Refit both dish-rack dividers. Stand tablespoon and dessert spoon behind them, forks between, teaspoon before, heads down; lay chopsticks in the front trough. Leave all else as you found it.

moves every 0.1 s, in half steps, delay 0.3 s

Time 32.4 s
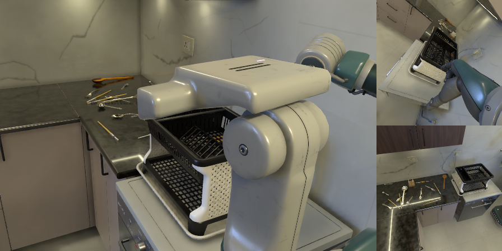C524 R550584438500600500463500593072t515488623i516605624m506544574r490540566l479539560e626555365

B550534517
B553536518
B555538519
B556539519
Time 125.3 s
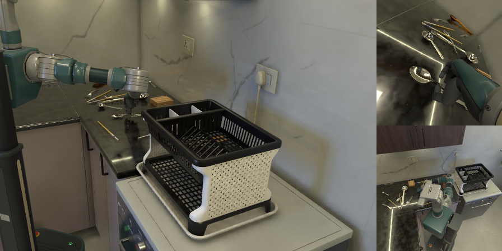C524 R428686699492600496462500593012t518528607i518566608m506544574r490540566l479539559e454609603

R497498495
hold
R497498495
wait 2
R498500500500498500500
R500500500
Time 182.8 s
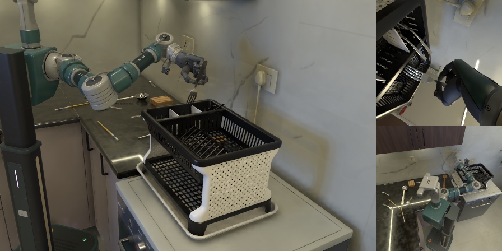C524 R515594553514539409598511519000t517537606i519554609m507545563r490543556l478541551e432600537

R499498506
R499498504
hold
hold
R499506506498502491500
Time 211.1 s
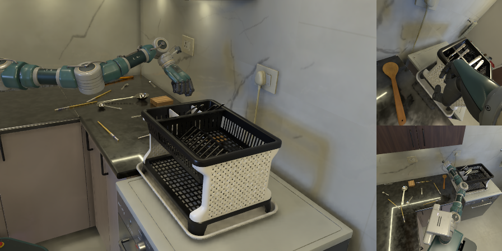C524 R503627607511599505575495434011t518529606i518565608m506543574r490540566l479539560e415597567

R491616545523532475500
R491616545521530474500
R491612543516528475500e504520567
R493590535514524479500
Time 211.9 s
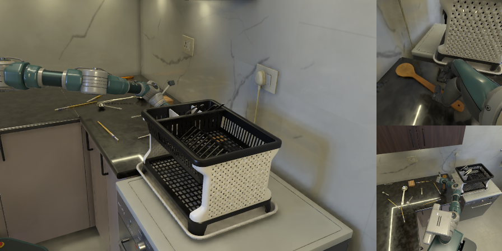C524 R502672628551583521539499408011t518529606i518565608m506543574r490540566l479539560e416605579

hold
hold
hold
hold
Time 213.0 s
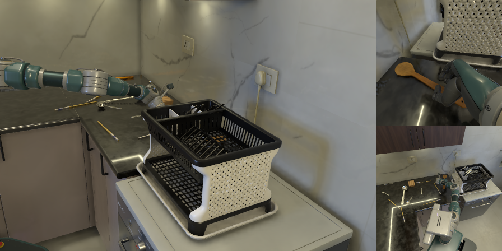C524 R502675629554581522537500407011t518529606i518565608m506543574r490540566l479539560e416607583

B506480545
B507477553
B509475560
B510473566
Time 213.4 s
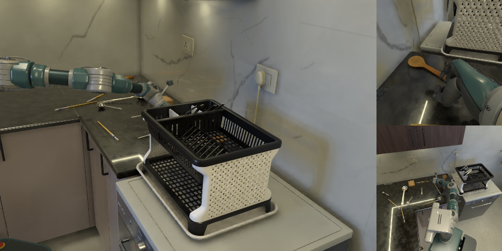C524 R502675645552582526544500410011t518529606i518565608m506543574r490540566l479539560e419607593

B510470571
B511468575
B512467579
B512467581
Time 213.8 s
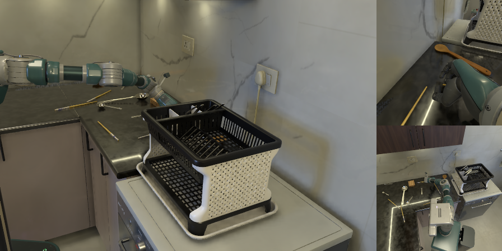C524 R498675682547582534559500419011t518529606i518565608m506543574r490540566l479539560e425607616

B512466582
B512466582
B512466580
B511467578
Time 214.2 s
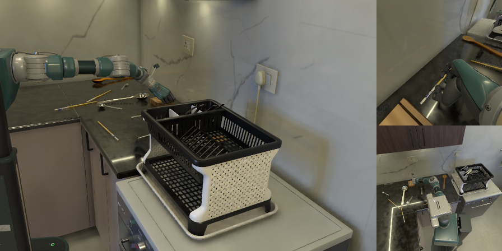C524 R482675730537582544576500435011t518529606i518565608m506543574r490540566l479539560e427607649

B511469575
B510471570
B509473564
B508475558
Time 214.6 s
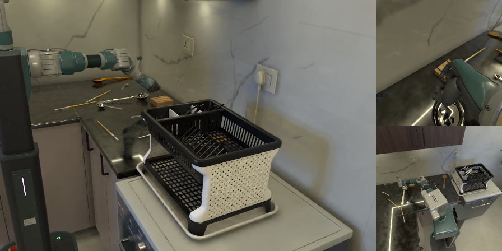C524 R454675774526582552589500455011t518529606i518565608m506543574r490540566l479539560e420607682

B507478551
B506482543
B505486535
R499496496500500500500 B503489526
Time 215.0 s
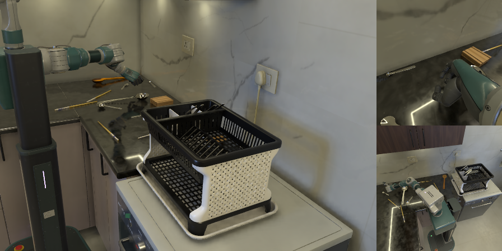C524 R424675804515582556597500474011t518529606i518565608m506543574r490540566l479539560e409607707

B502493516
B500497507
R501498494
hold
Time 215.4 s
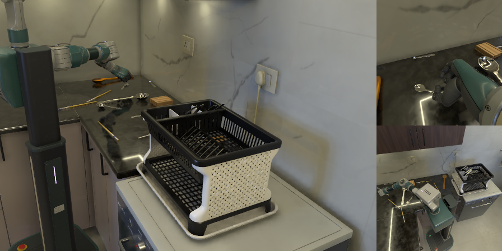C524 R405675818509582557599500485011t518529606i518565608m506543574r490540566l479539560e401607720

hold
hold
hold
hold
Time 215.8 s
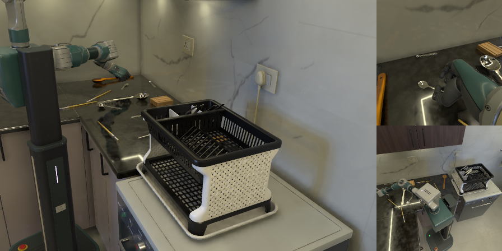C524 R403674819508582557599500486011t518529606i518565608m506543574r490540566l479539560e400607721

hold
hold
R497518497
R492540498
R492550498
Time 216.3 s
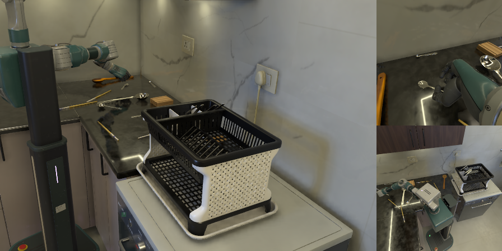C524 R403675819508582557599500486011t518529606i518565608m506543574r490540566l479539560e400607721

R499546496
R501528494
hold
hold
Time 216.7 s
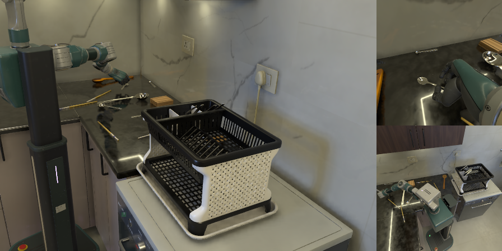C524 R402682820508582557599500486011t518529606i518565608m506543574r490540566l479539560e396610723

hold
hold
hold
hold
hold
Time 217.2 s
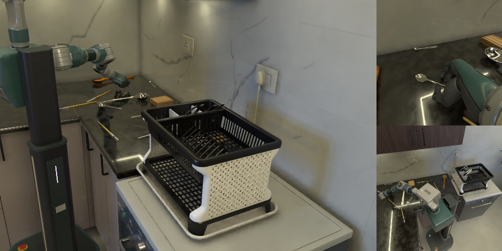C524 R402686819508582557599500486011t518529606i518565608m506543574r490540566l479539560e395611723

R501498494
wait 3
R499498496
R499502496500502500500
R500506494
R500508492498502500500
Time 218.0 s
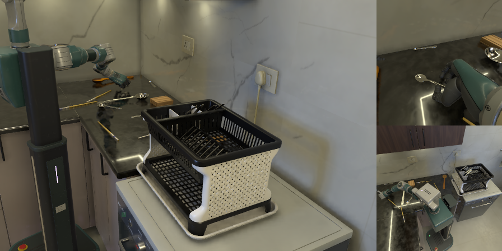C524 R402686819508582557599500486011t518529606i518565608m506543574r490540566l479539560e395611723

R500508492498504500500
R500506494
R500508494
R500508494
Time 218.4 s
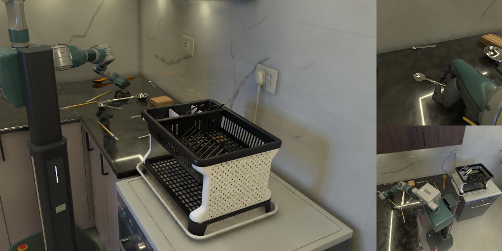C524 R402688818509582556599500484011t518529606i518565608m506543574r490540566l479539560e394612723

R499508496
R499508496
R499510496
R499496496
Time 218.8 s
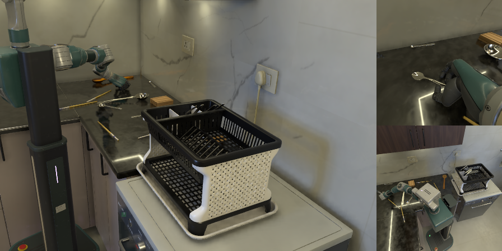C524 R402690818510582556599500483011t518529606i518565608m506543574r490540566l479539560e393613724

Rr500500501
hold
R501498496
hold
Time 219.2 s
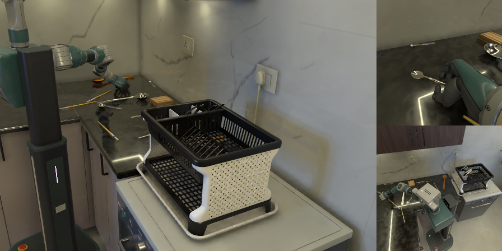C524 R402690818510582556599500483011t518529606i518565608m506543574r490540566l479539560e393614724

hold
R501496496502500500500t500501500i500499500
R501494496t500505500i500495500
hold
R499498498i501495500
Ri501495500
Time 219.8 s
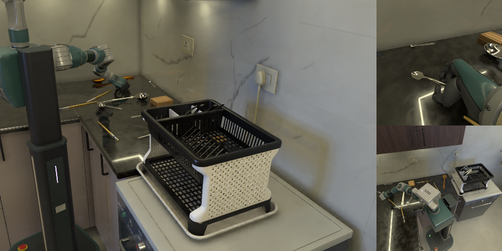C524 R403690818510582556599500483010t518529606i518565608m506543574r490540566l479539560e393614724

Rt500501500i501495500
Rt500502500i500495500
Rt500503500i500495500
Rt500503500i501495500
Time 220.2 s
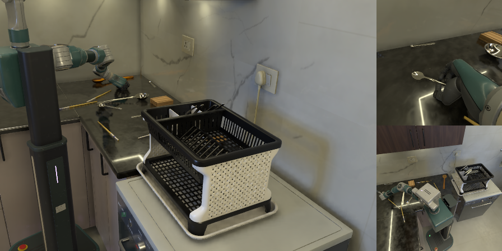C524 R402690818510582556599500483002t518534606i519558608m506543574r490540566l479539560e393614724

Rt500499499i500499499
Rt500502498i500497498m500500499r500500499l500500499
Rt500503497i500496497m500500497r500500497l500500497
Ri501497498
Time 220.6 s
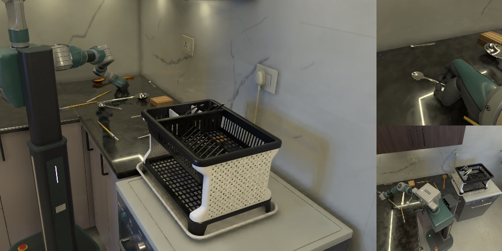C524 R402690818510582557599500483000t518535607i519554609m506543574r490540566l479539560e393614724

Rt501505498i501496498m500500497r500500497l501500497
Rt501504498m500500497r500500497l501500497
Rt500503499i500497499m500500497r500500497
R499494496r500501498l500501499
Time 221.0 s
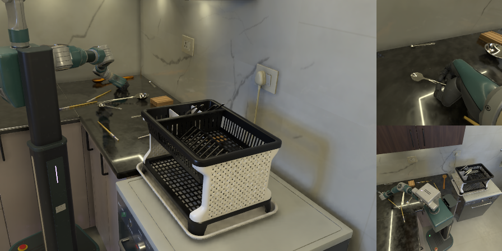C524 R402690818510582556599500483000t517535606i519554608m507543571r490540564l479539557e393614724

R499482496
R501466496t501503499
R501444494
R501424494
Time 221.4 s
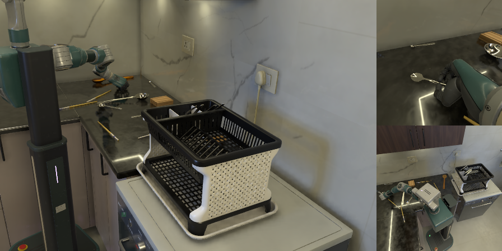C524 R402690818510582556599500483000t517535606i519554608m507543568r491540560l479540555e393614724

R500412490498490500500
R502412484494476499500
R506432475488460499500
R508456469484448498500t501504498r499501500
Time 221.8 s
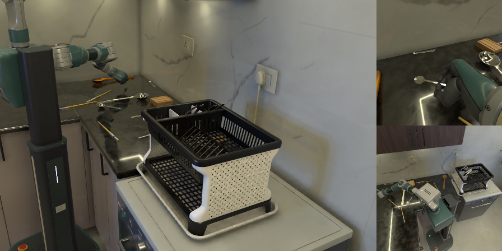C524 R402677818509582556599500484000t517534607i519554608m507543568r491541560l479540555e398609722

R506468467482444498500i501497498r499501499l500500499
R504470466483442496500m500501499
R502470466483440494500
R503470464483442492500l500501499
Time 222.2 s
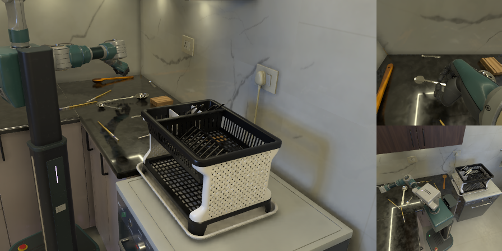C524 R403665812494587548599499515000t517534607i519554608m507543568r490541560l479540555e414603713

R503468464486442488500i500498499e543496453
R503466464487442486500l501500500e538500456
R501466461487442486500m500500501r500500501e531500458
R501468461489442485500l500499501e524500461
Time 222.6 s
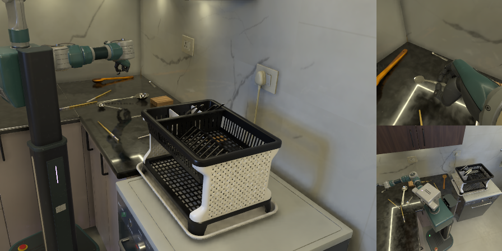C524 R404659805482593531583498555000t518534607i519554608m507544567r490542559l478541554e426600702

R502466459492440484500
R500464459492440482500
R499464454494442482500
R499464454497442481500
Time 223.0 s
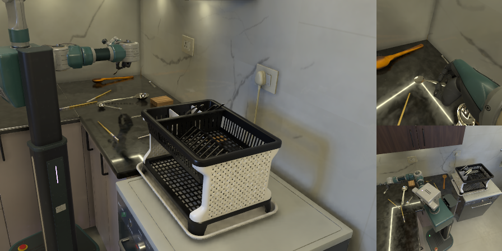C524 R404652797482597514552497585000t518535607i519554609m507544568r490541560l478540554e433600692

R499462452499442481500
R500460449499442479500
R501458447501442480500e515506463
R499458444505442481500e513510464
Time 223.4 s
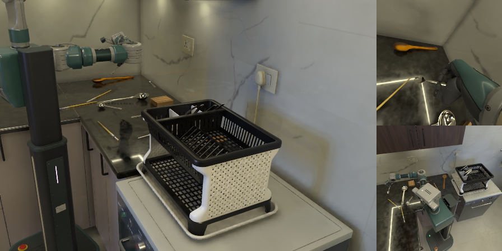C524 R405644787492600505511496599000t518535607i519554609m507544568r490541560l478540555e438599684

R498456440507442481500e515510458
R499452436509442482500i501497498e515510456
R501448430508442483500i501496498m500500499r500500499e514510454
R502446424510442484500t501505498l501501499e512516453
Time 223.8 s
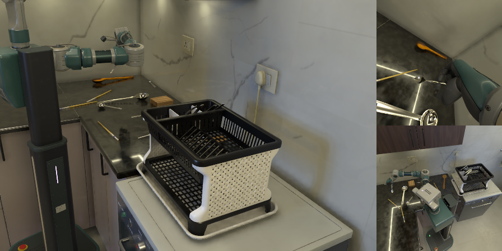C524 R406636776504600506468495595000t518535607i519554609m507544568r490541560l478540555e442599675

R502440418512440486500i500495498m500500498r500501498l501501498e510520451
R503436412514442487500m500500498r500501498e507524454
R505430404513446489500e505522454
R504426400513452491500e504520460
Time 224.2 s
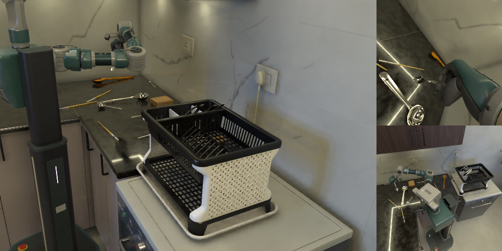C524 R407624761512598518431495572000t518535607i519554609m507544567r490541560l478540554e445601664

R504426400510462494500
R505430406507472498500
R502442426502480499500
R500458449500488498500
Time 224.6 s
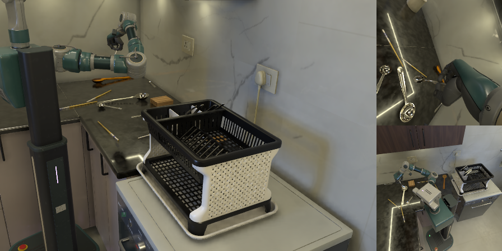C524 R408609741509594532409495540000t518535607i519554609m507544565r490542558l479541553e446606653

R500478475
R498494491
hold
hold
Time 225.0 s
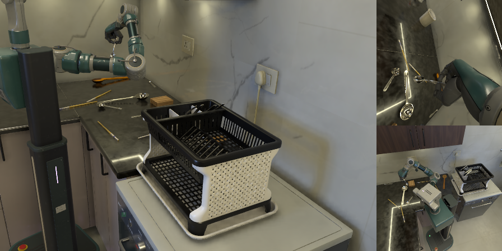C524 R409598727506593537404495528000t518535607i519554609m507544565r490542558l479541553e447607648

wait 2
R495500503
R495500505
hold
R496500501
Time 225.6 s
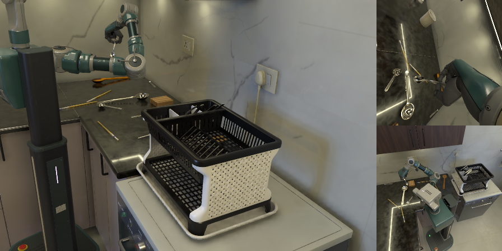C524 R410598727506593536404495528000t518535607i519554609m507544565r490542558l479541553e447607647

hold
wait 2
B500500496
B500500489
B500501480
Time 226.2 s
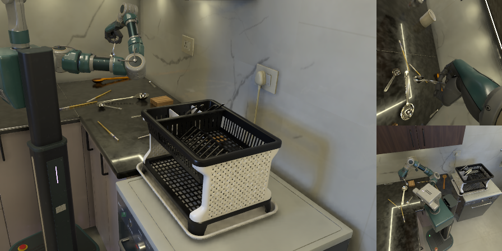C524 R409598727506593536404495528000t518535607i519554609m507544565r490542558l479541553e447606648

B500501473
B500501466
B499501459
B499501452
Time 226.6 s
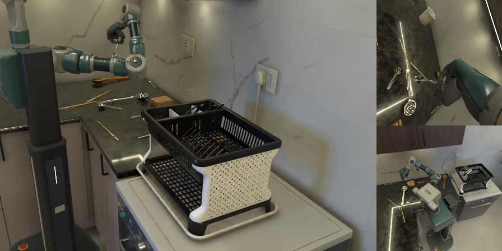C524 R414598725507593535405495532000t518535607i519554609m507544565r490542558l479541553e448607645

B499501446
B500501440
B500502435
B500502431
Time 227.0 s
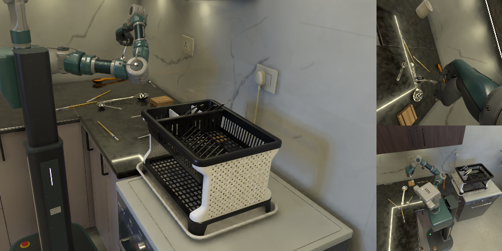C524 R428598714512593534410495544000t518535607i519554609m507544565r490542558l479541553e451606631

B499502427
B499502423
B499502420
B500502418
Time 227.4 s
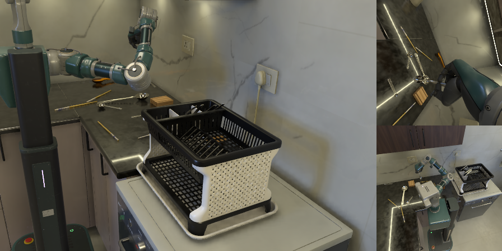C524 R448598694518593531421495561000t518535607i519554609m507544565r490542558l479541553e454607610

B500502416
B500502416
B499502416
B499502416
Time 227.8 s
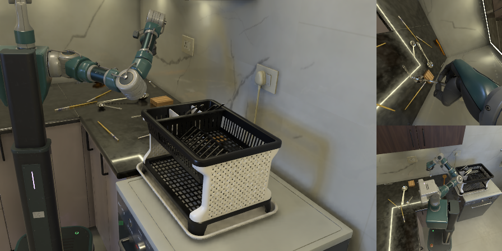C524 R465598665525593526438495578000t518535607i519554609m507544565r490542558l479541553e451607583

B499502417
B500502419
B500502422
B499502426
